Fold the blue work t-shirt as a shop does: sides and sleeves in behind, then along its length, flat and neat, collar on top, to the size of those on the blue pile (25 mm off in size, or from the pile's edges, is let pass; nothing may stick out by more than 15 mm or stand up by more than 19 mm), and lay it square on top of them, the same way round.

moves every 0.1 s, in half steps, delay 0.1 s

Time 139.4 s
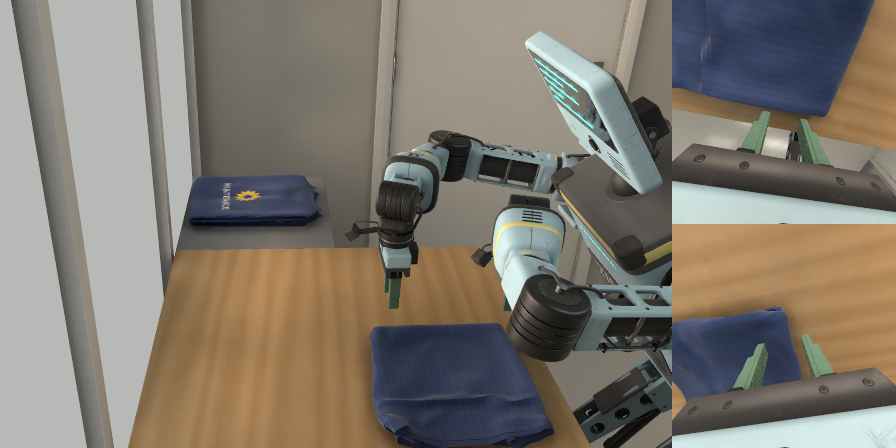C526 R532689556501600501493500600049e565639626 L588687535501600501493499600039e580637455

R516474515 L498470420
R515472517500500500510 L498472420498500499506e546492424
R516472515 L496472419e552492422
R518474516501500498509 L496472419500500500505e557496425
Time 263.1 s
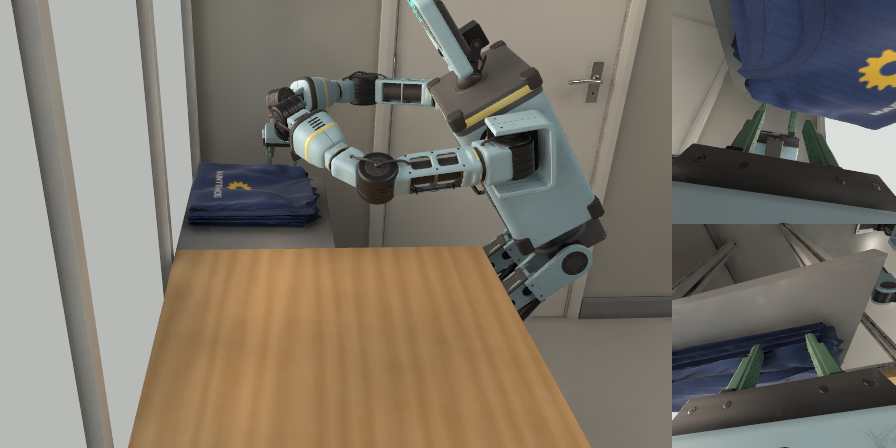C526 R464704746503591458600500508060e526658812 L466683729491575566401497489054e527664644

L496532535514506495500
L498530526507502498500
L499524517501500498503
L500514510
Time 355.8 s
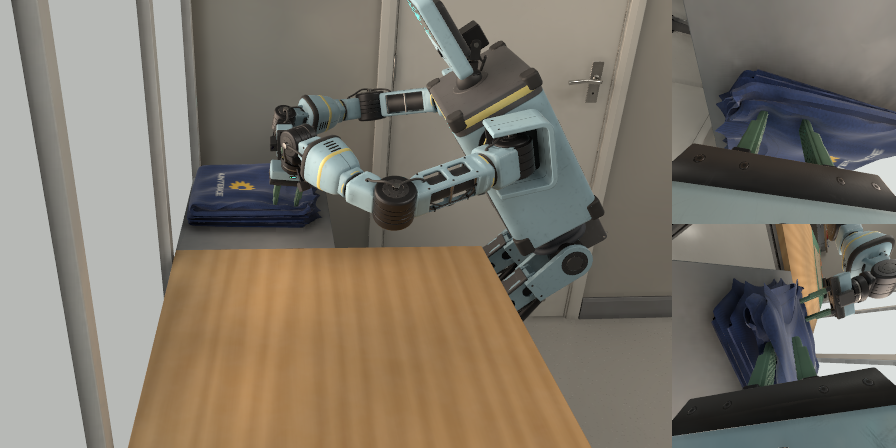C526 R467695737508535407503406466024e533674821 L470700685482593532402487484045e536667617

R500500520
R500500520
R500500520
R498500519
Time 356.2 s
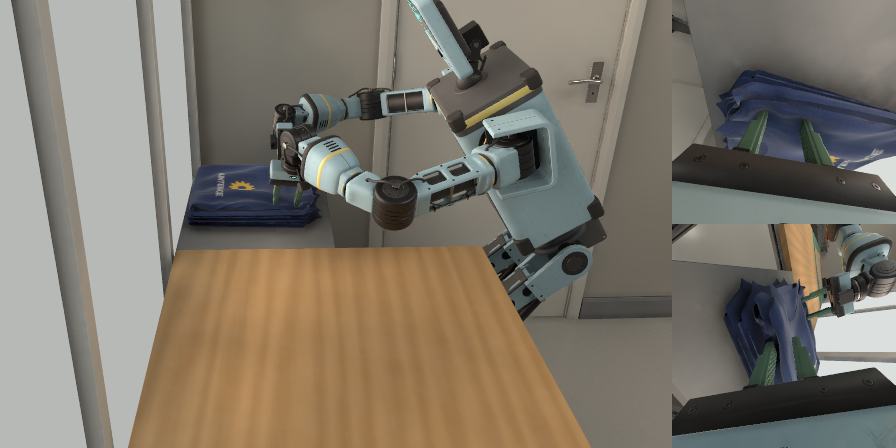C526 R467695742508535407503406466024e534673823 L470700685482593532402487484045e536667617

R498498519
R499496517
R501496516
R500498513
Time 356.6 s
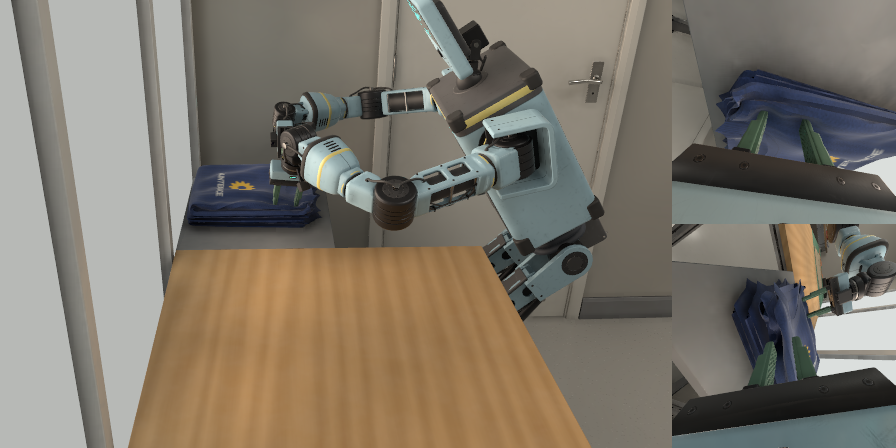C526 R467694746508535407503406466024e535673824 L470700685482593532402487484045e536667617

R498498509
R499500504
R499500502
hold
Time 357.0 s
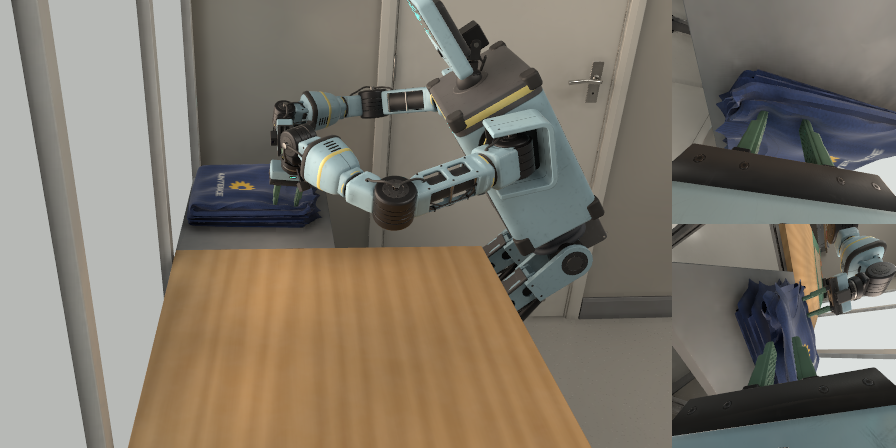C526 R467694747508535407503406466024e535673824 L470700685482593532402487484045e536667617

hold
R500494503502498504500 L501496498
R500486507506494509504 L501492498
R498478509507490513500 L500484500
R498474509511488516504 L500478500
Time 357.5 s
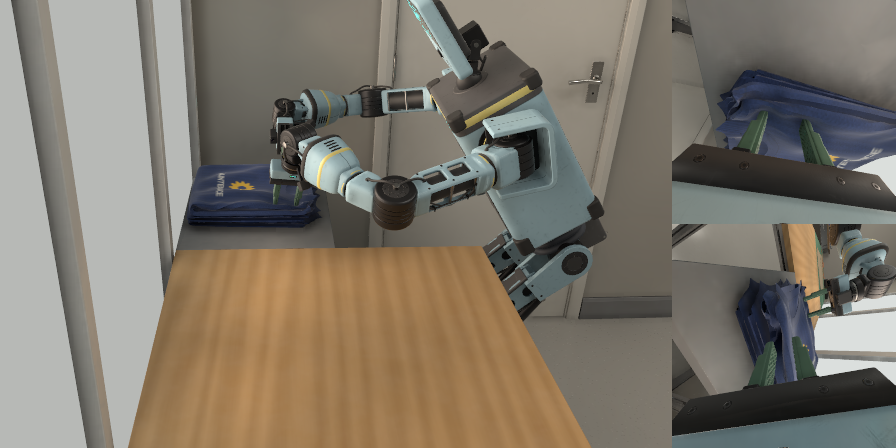C526 R467692748509537408508407463028e534670824 L470699685482593532402487484045e536666617

R498466509514486518500 L499472502
R500464507514484521504 L500468503
R499462504515484524500 L502466501
R499462504516484522504 L500466500499500502503
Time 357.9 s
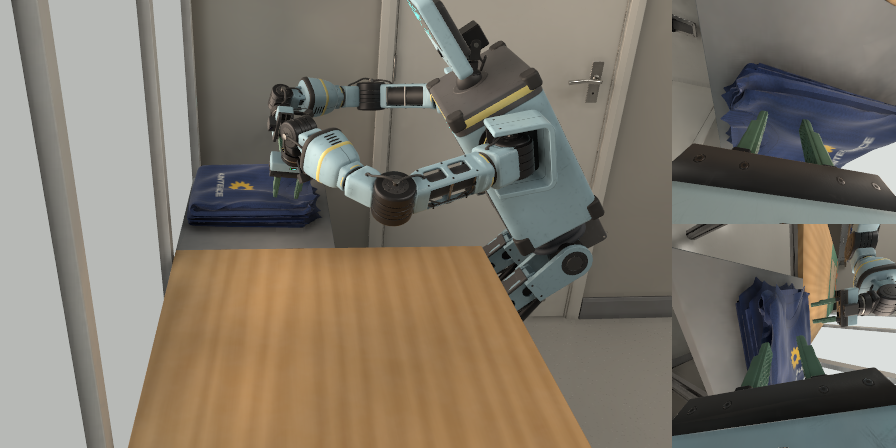C526 R466685750513548413527414456035e532663823 L470692686482593532402487484045e535663618

R499468502514484521500 L500472500
R498476499514484521505 L499478502499500502503
R498480496514484521500 L499480502498500503500
R498478496514484521505 L499478502498500503504
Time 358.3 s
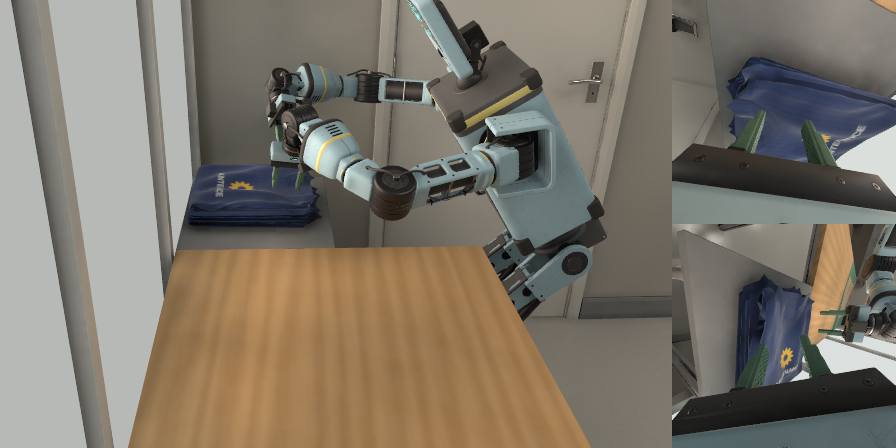C526 R466678750514559421546425452044e530657820 L470686686481593531402485484051e534660619

R499478494514484521500 L499478502498500503500
R499478492514484521504 L498478503498500503503
R497478490514484521500 L498478503498500503500
R496478492515484524505 L496476502498498503503
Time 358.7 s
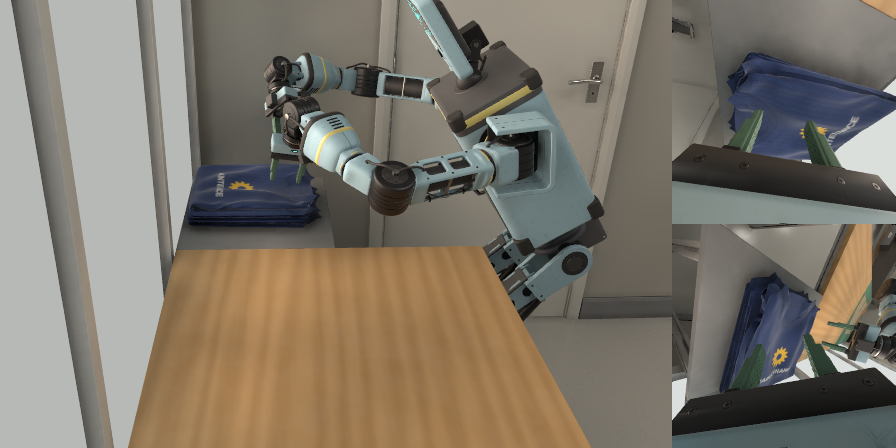C526 R466673748512570429563439452053e528651817 L470681686479593529403483485058e534657620

R497476490515484524500 L496476502498498503500e499480502
R497476490514484521505 L496476502498500503504
R497478490514484521500 L497476500498500503500
R497480490514484521504 L497478500498500503503
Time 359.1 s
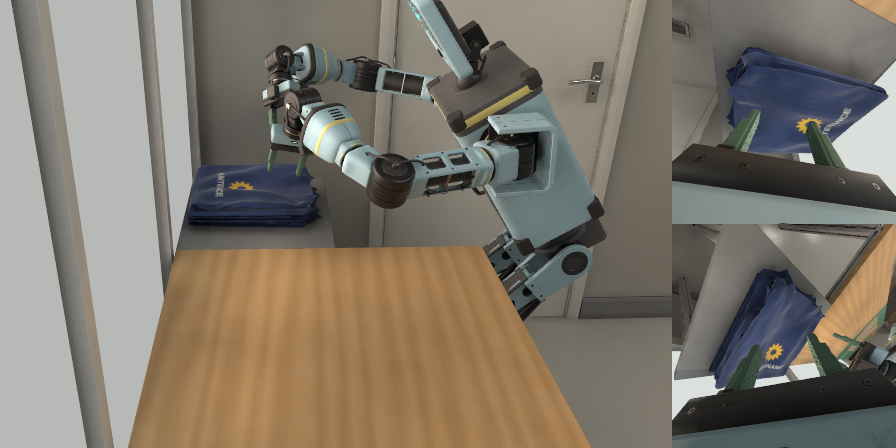C526 R465668746508578438578457455063e527646815 L469676687476593528403480485065e533653621

R497480490514484521500 L496476502499500504500
R497480490514484521505 L496476502499500504504
R497482490514484521500 L497476500498500503500
R499482489515484524505 L497474500498498503505
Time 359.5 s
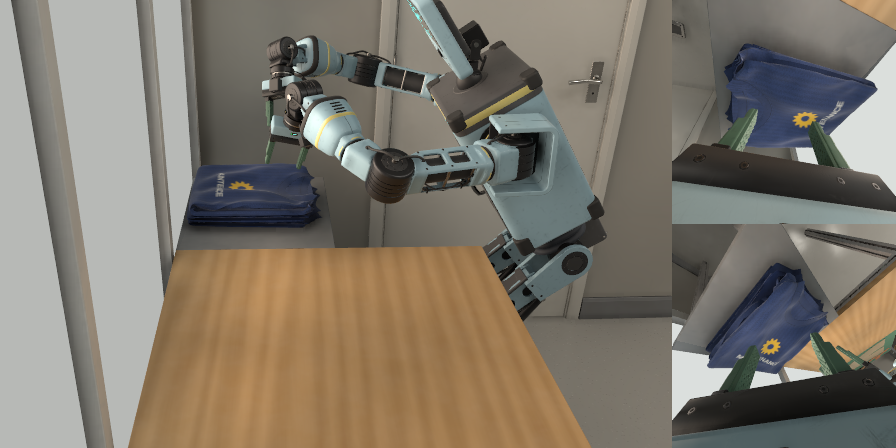C526 R464663744500586449590478463072e526641812 L468670687473593526404477485072e533650622

R499480489513484523500 L497474500499498504500
R497480490514484521506 L498474499499498504506
R496482489514486521500e500470490 L498472499496498505500
R497482488514486521505e502472491 L496472499496500505505
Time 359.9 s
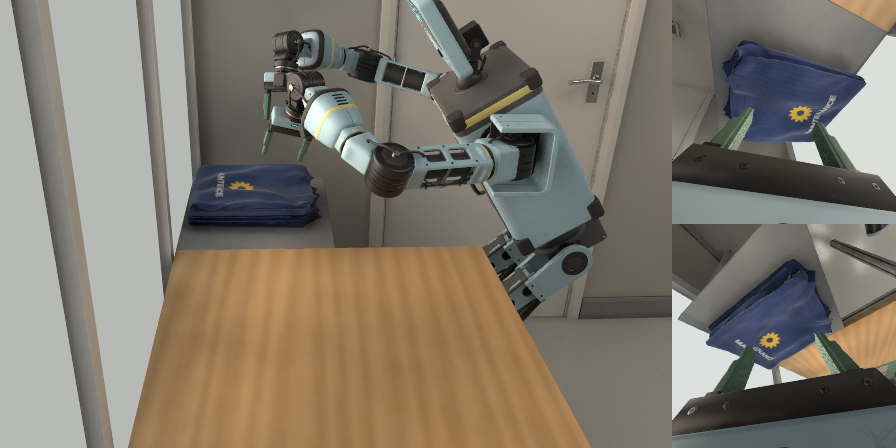C526 R464660742492590457596495471083e526636810 L468665687470592525405474484083e532647622

R500482487514484521500 L496474499499500504500
R497484488514484521505 L497474498499498504505
R497484488513484523500 L497474498498498503500e500478503
R497484488513484523504 L497474500498498503504e502478504
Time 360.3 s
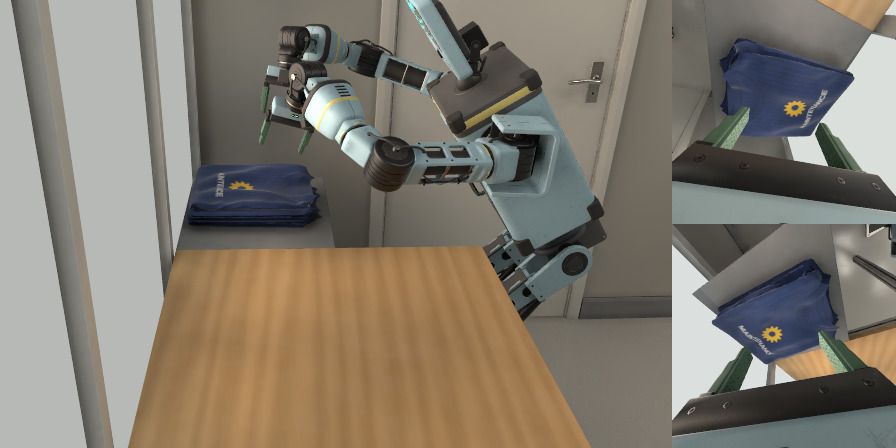C526 R464656739481592465598514483093e526632808 L467659686467592523406471483093e532643623

R500486487514484521500 L497474500499500504500
R498488486511486519503 L497476500499500504503
R497500490510490513500 L498490496498498503500
R498492493507492510500 L497486498
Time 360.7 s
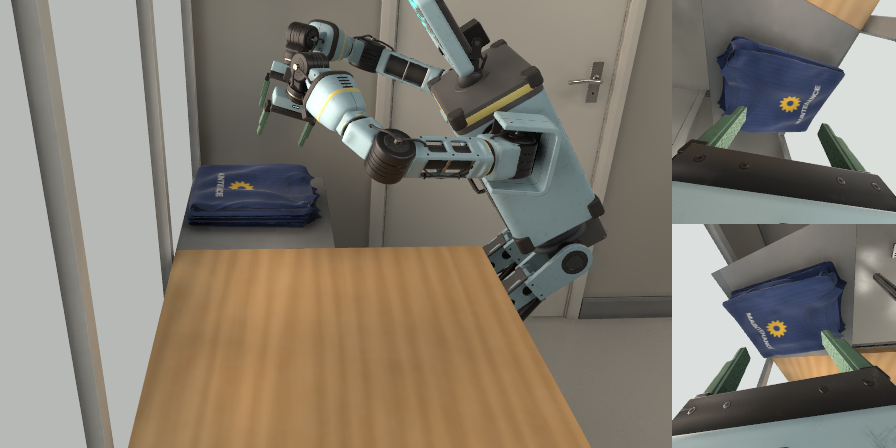C526 R463653736470591472595531497100e527628807 L466654686464591521407467483100e532641624

R500494497504496505500 L498492499
hold
hold
hold
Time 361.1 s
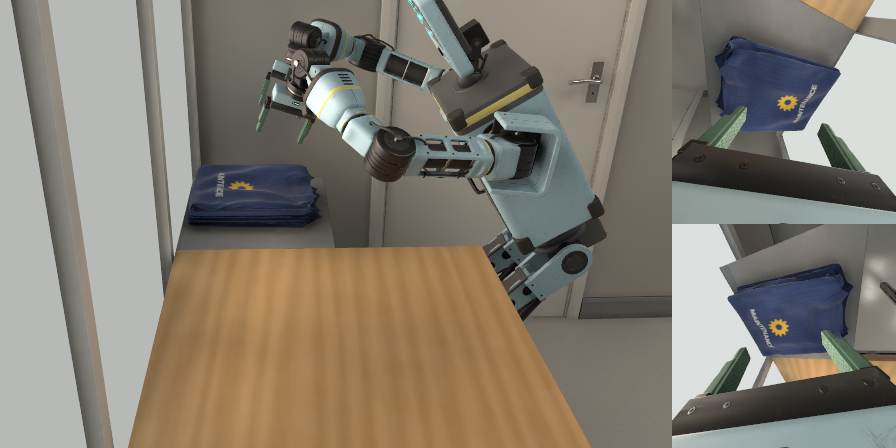C526 R463652736468591473594533499100e527628807 L466653686464591521407467483100e532640624

R502504501501500498497 L511508496497504500495
R502510501504500498496 L523516490496508499485
R503516500508500496500 L532524484493510500500
R504518501509500494496 L539530482492514501489
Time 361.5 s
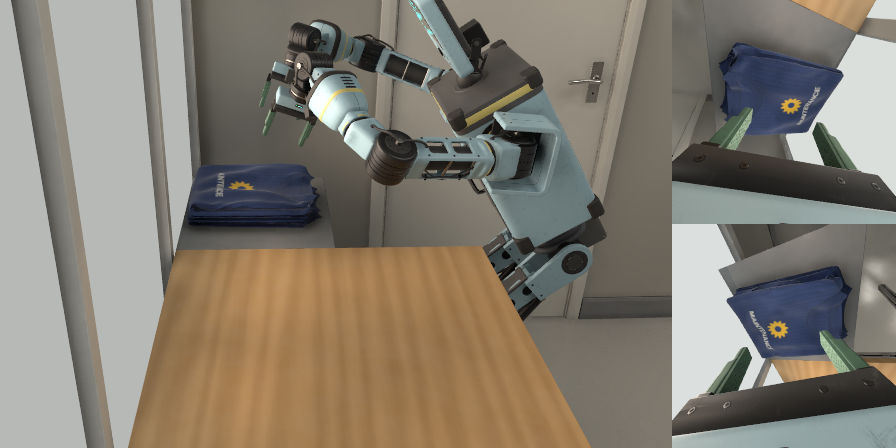C526 R463654736470592476595531500096e527628806 L471656684465591520407466488085e534642621

R503520502511498496500 L547536481490516500500
R503522502512498494496 L550538480488518499486
R503524502513500493500 L549540479488520499500
R503528502513498493496 L548542476488520499485
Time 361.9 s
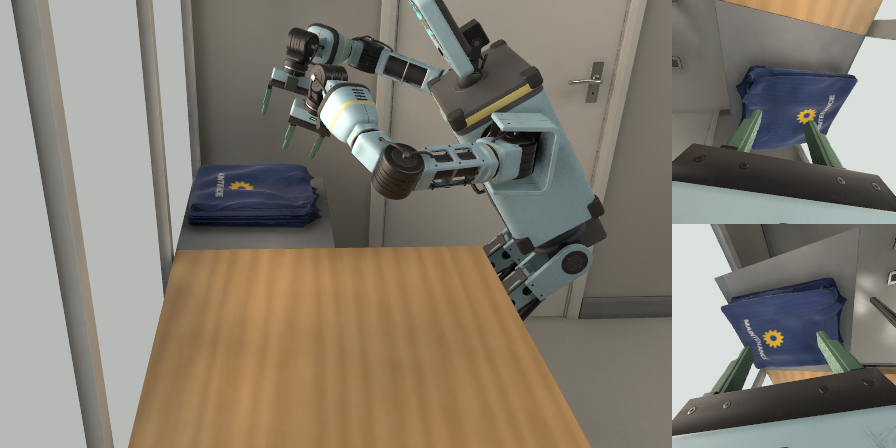C526 R464659736474595484596527504088e525628803 L481664680467593517406466504060e537647612

R503530502514498491500 L547542478486522499500
R504530501514498491496 L542542482486524499484e517512475
R504530501516498492500 L534540486486522499500e514508478
R503532502514500491495 L527542488486522499489
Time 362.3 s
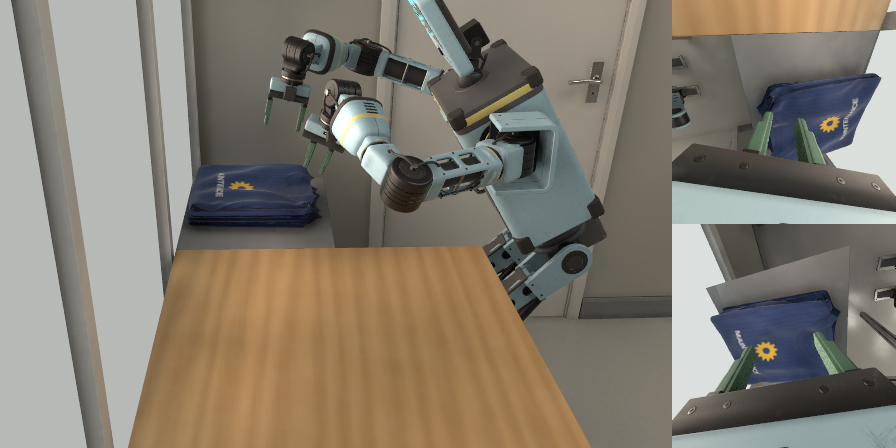C526 R465666737480598494598520508080e524629798 L490673676469594512408467524030e541651606

R502538501510500487500 L522548491491526498500
R503544500504500485495 L518554493498528499491
R504550498501500486500 L513556493500528500500
R504548498501500486496 L512552494500528500489
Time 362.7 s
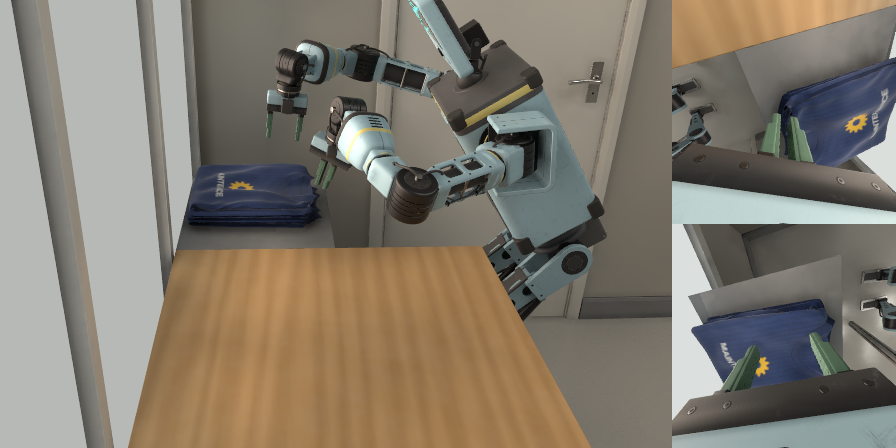C526 R466675737491600499599510509070e522633794 L494685674472595514415469543011e545657602

R503546500501500486500 L509546494500526500500
R500542500503500487500 L505544496500524500500
R500544500502500491500 L502550501500516500500
R500544500 L498552503e507518498
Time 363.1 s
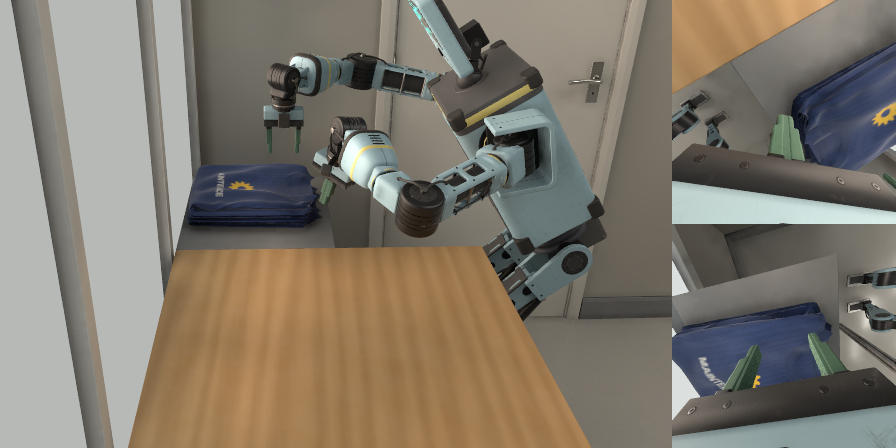C526 R466685736500600500600500509066e521639790 L496695673475595519424469557000e548663599

R502538501 L496544505
R500526500 L494530505
R500512500 L496516502
hold
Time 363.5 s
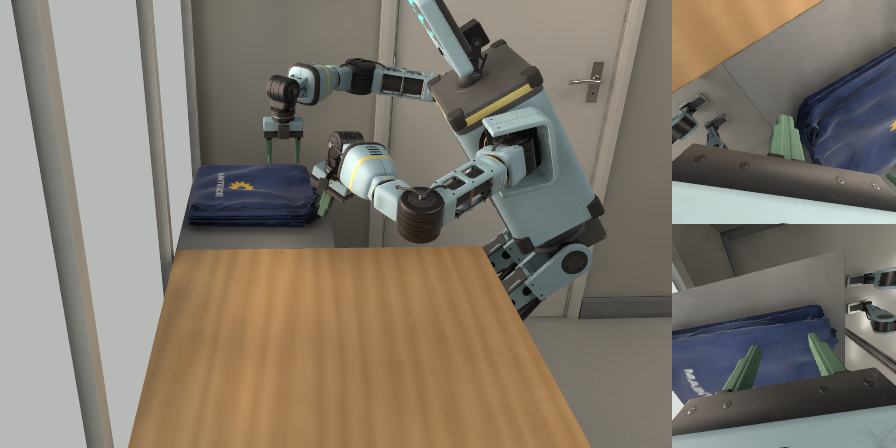C526 R466691737500600500600500509066e520642791 L495702674475595519424469557000e549665599

R500500500 L500500500
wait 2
R500502500
hold
R500504500
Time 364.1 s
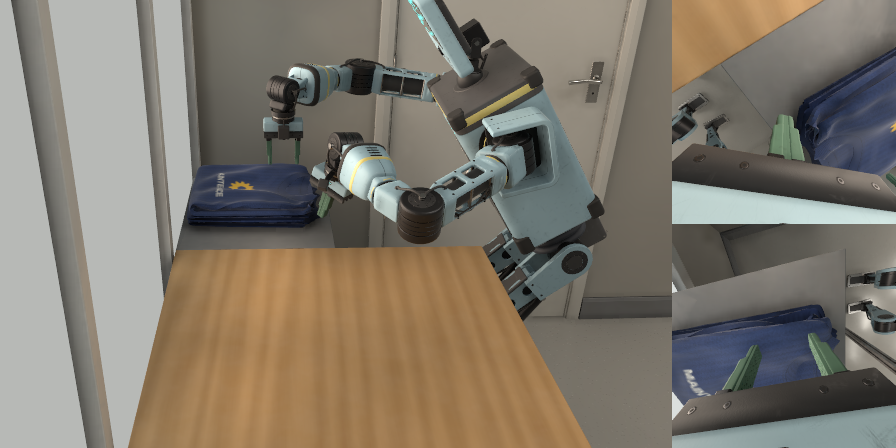C526 R466692736500600500600500509066e520642791 L495703674475595519424469557000e549665599

R500506500
R500506500
R499506502
R499506502
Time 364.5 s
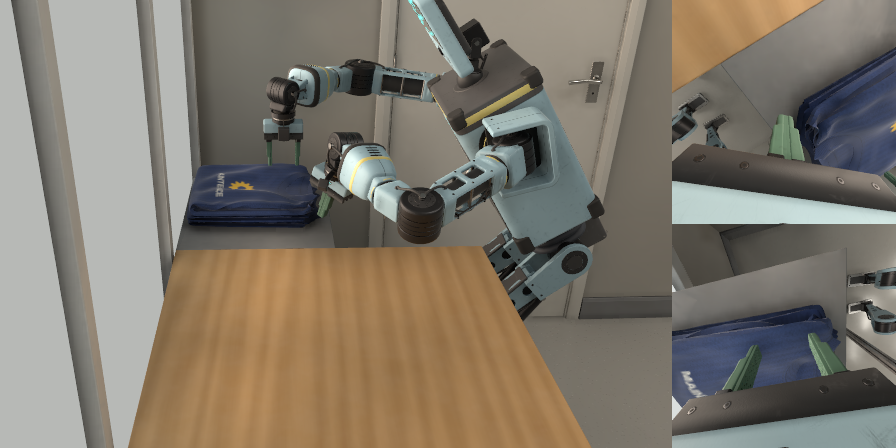C526 R466693737500600500600500509066e520642791 L495702674475595519424469557000e549665599

R500506500
R500506500
R500506500
R500506500
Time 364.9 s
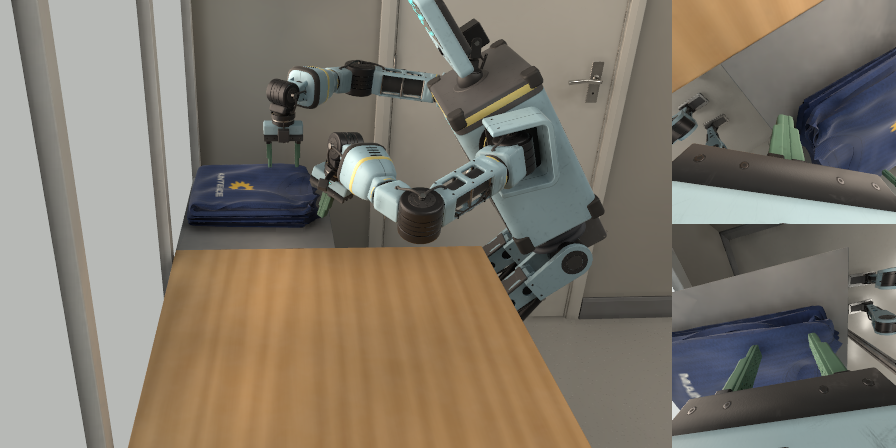C526 R466694737500600500600500509066e520643791 L495702674475595519424469557000e549665599

R500506500
R500506500
R500506500
R500506500
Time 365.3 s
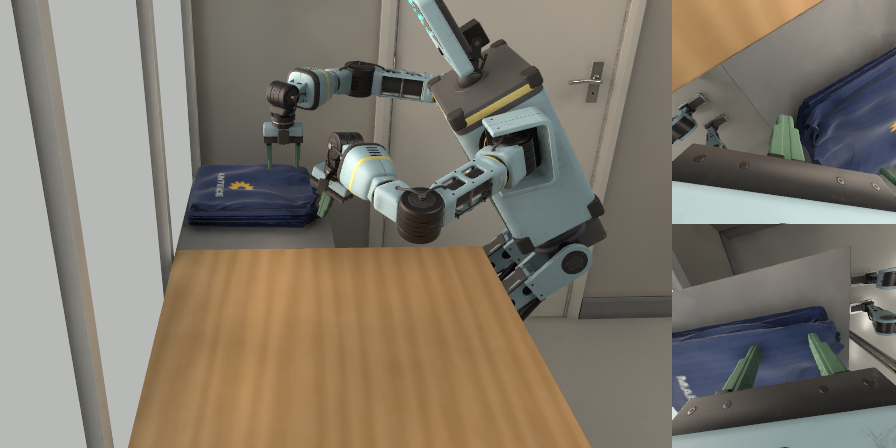C526 R466696737500600500600500509066e520644791 L495702674475595519424469557000e549665599

R500506500
R500508500
R500508500
R500506500
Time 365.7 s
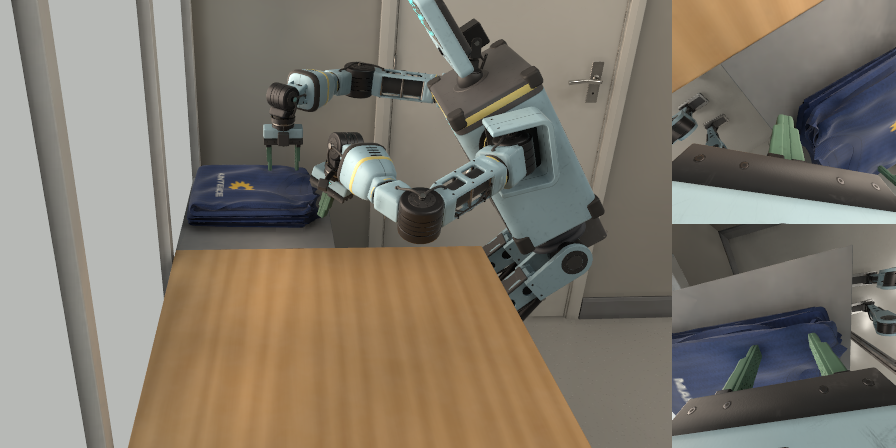C526 R466697737500600500600500509066e520645791 L495702674475595519424469557000e549665599

R500506500
R500508500
R500508500
R500506500
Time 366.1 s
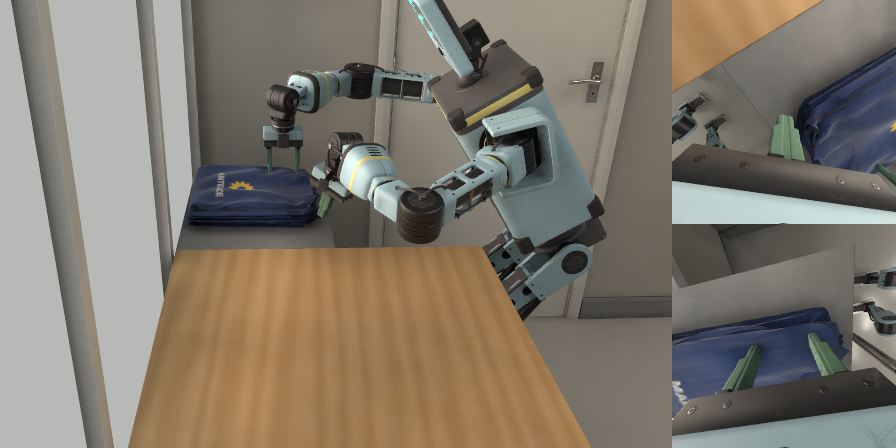C526 R466698737500600500600500509066e520645791 L495702674475595519424469557000e549665599

R498506499
R498508499
R500508500
R500508500
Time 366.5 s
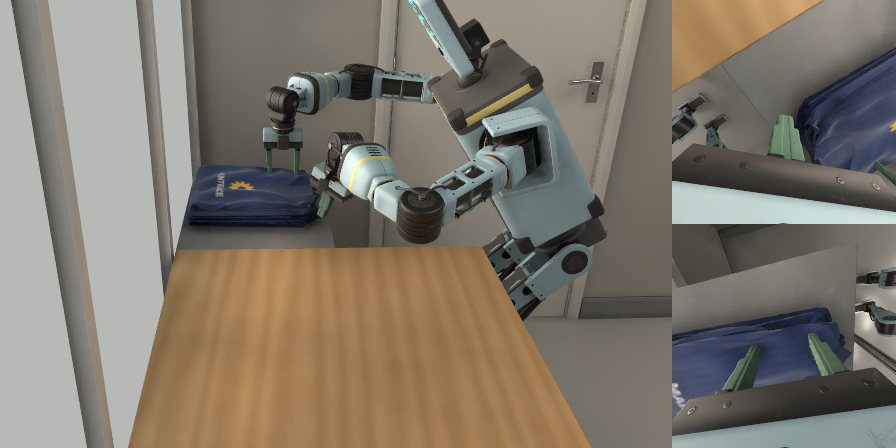C526 R466699737500600500600500509066e520646791 L495702674475595519424469557000e549665599

R500510500
R500510500
R500510500
R500510500
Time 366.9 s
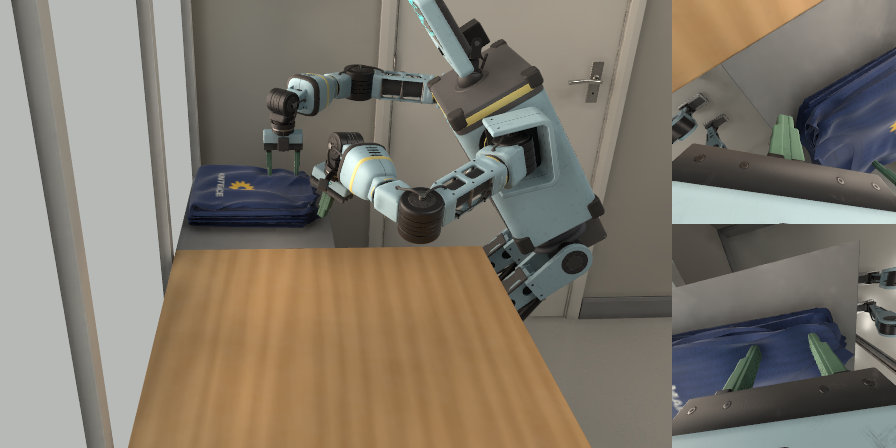C526 R466701736500600500600500509066e520646791 L495702674475595519424469557000e549665599

R500512500
hold
R499510502
hold
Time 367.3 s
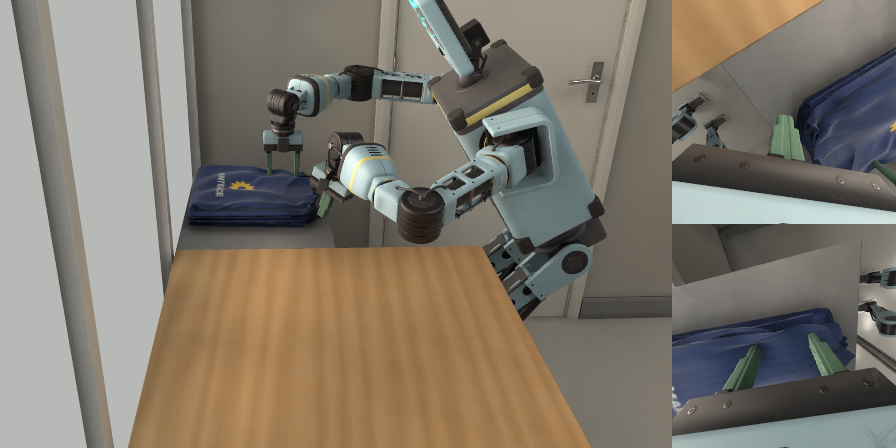C526 R465701736500600500600500509066e520647791 L495702674475595519424469557000e549665599

hold
R500510500
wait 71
L497500500
L496500502
L493500502
L490498503
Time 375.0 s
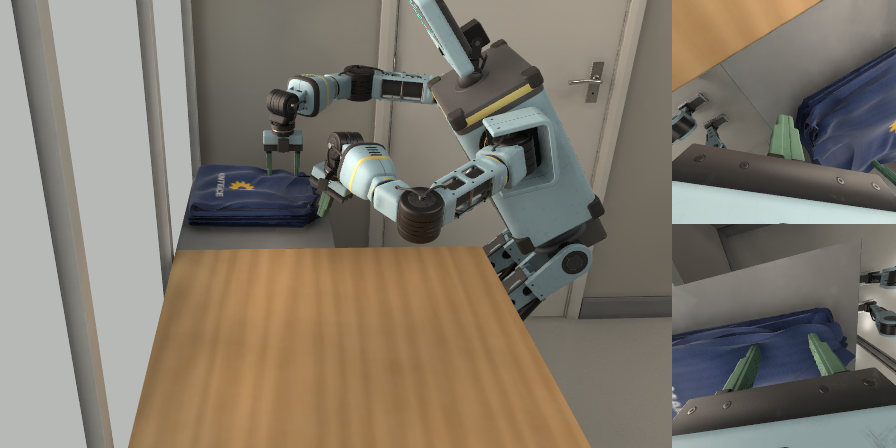C526 R466701736500600500600500509066e520647791 L494702674475595519424469557000e548665600

L489498504501500498500
L489498504
L489500504
L489500504
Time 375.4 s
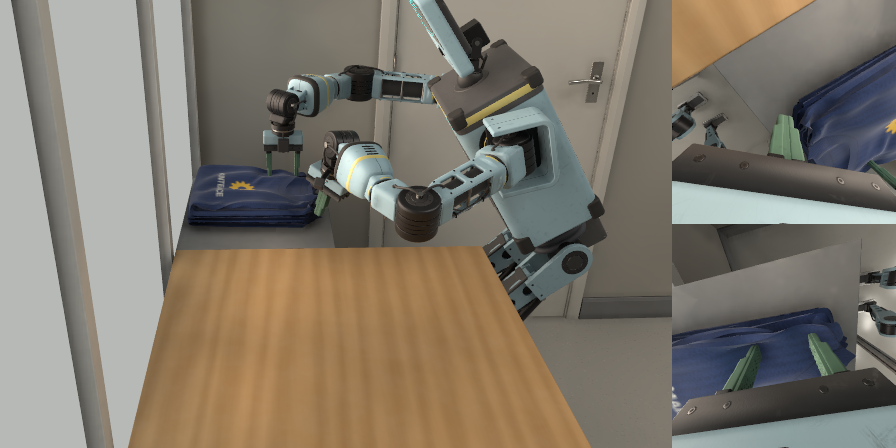C526 R466701736500600500600500509066e520647791 L492702675476595519424469557000e547665601

L490500507
L490500507
L491500506
L491500506
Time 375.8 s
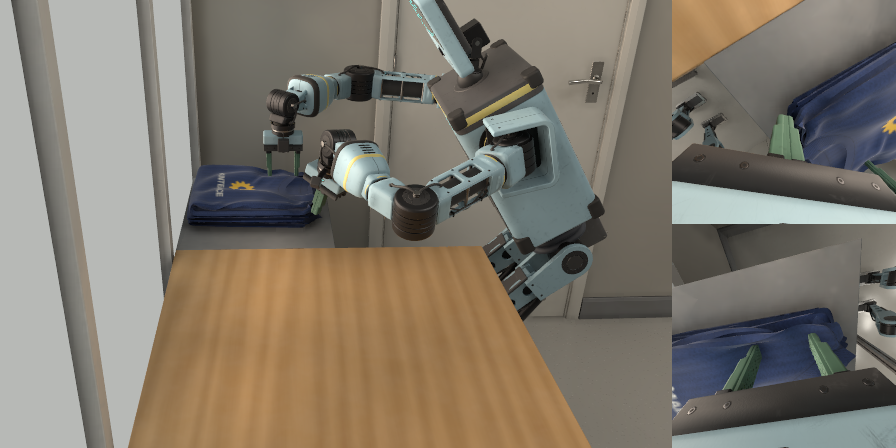C526 R466701736500600500600500509066e520647791 L490702677476595519424469557000e546665603

L490500507
L491500508
L491500508
L490500507
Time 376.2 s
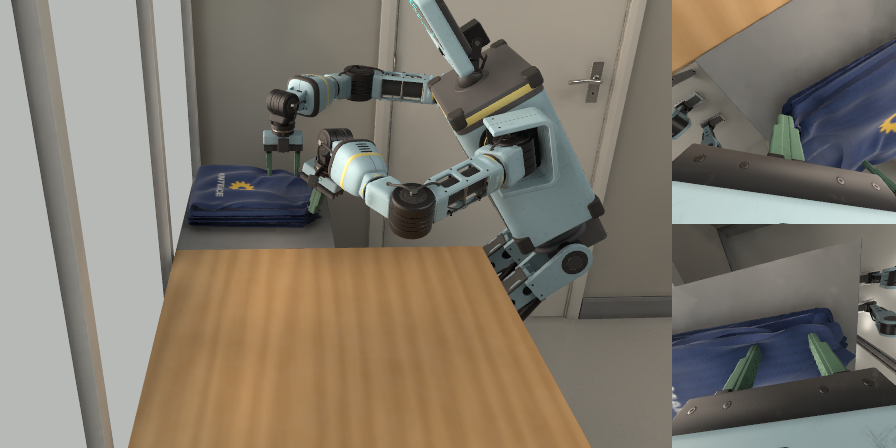C526 R466701736500600500600500509066e520647791 L488701678475595519424469557000e544665605

L490502507
L492502507
L494502508
L492500507
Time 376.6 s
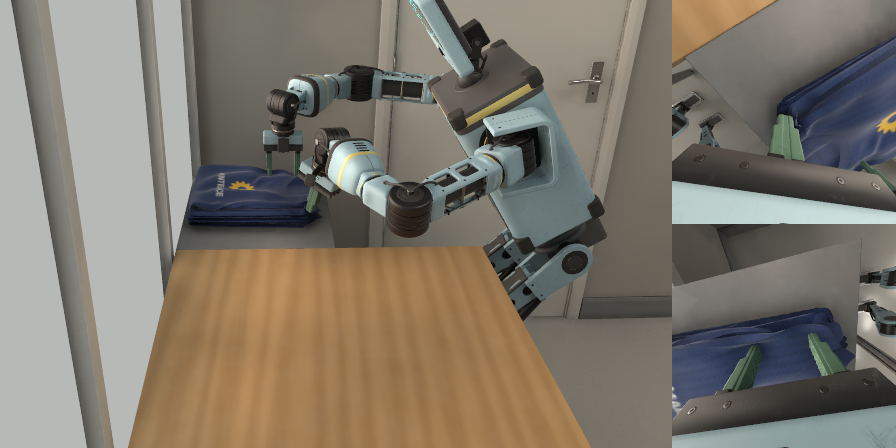C526 R466701736500600500600500509066e520647791 L487702680475595519424469557000e543665607

L494500505
L495500504
hold
hold
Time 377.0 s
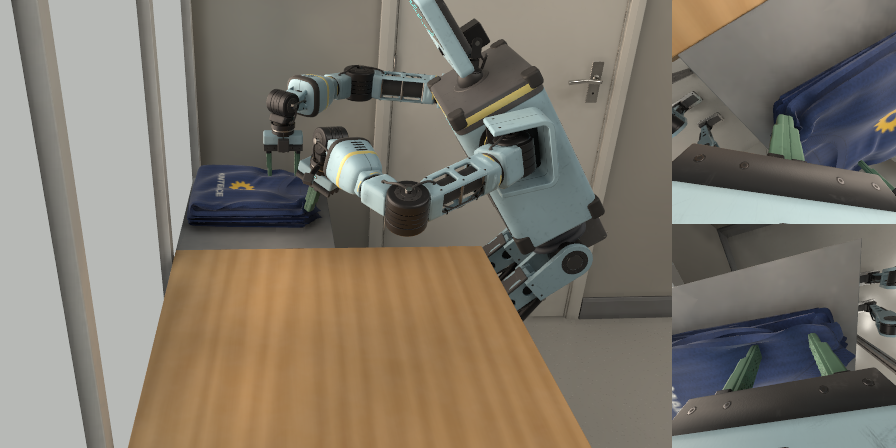C526 R466701736500600500600500509066e520647791 L486701681475595519424469557000e542665608

L499502502
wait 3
L501498498
L504496495
L505494494
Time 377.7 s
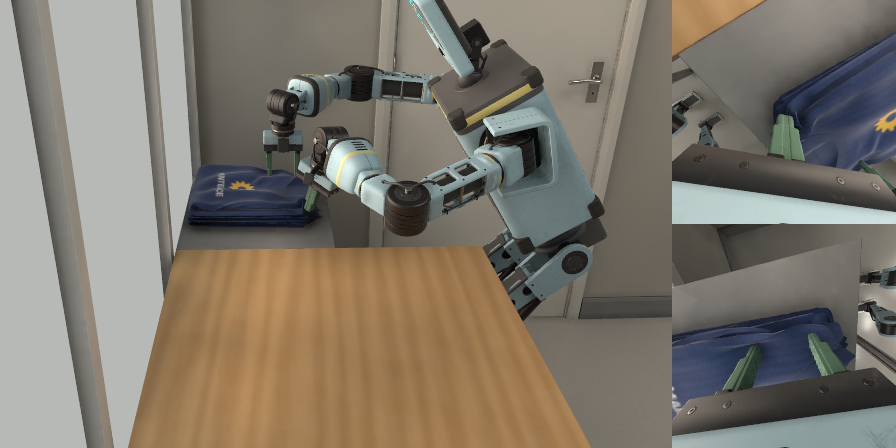C526 R466701736500600500600500509066e520647791 L486701680475595519424469557000e542665607

L508492493
L510492490
L510492490
L510490490
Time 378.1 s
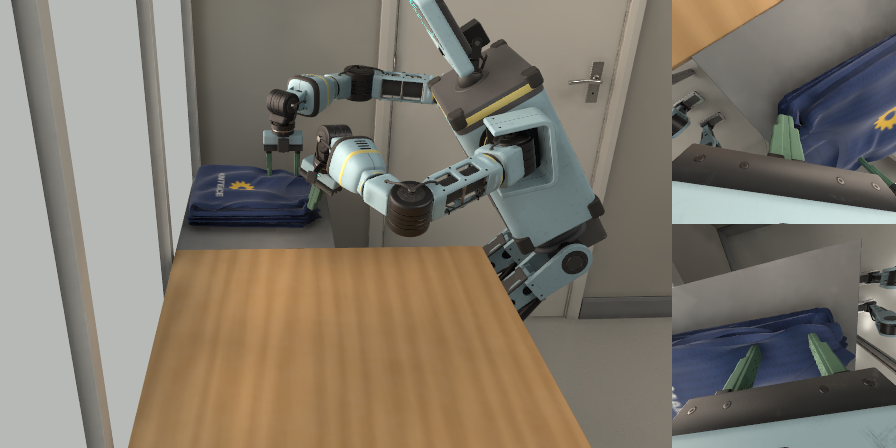C526 R466701736500600500600500509066e520647791 L489699679475595519424469557000e544664605

L510490490
R500510503 L512490491
L512490491
L510490490
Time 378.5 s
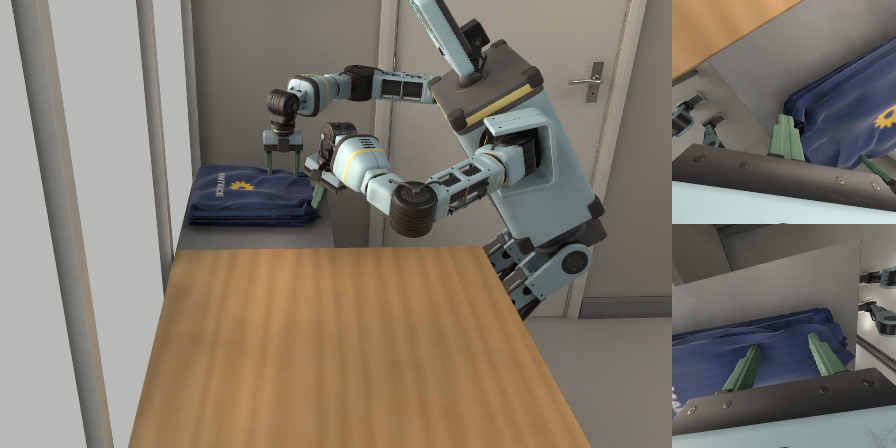C526 R466701736500600500600500509066e520647791 L491697676475595519424469557000e545663603

L510490490
L509490492
L508492493
L506494495
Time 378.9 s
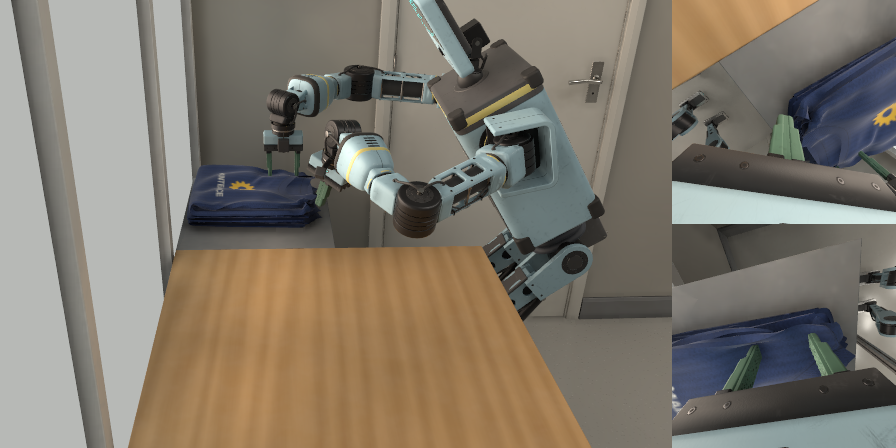C526 R466701736500600500600500509066e520647791 L494694675475595519424469557000e547662601

L505496496
L502498497
hold
hold
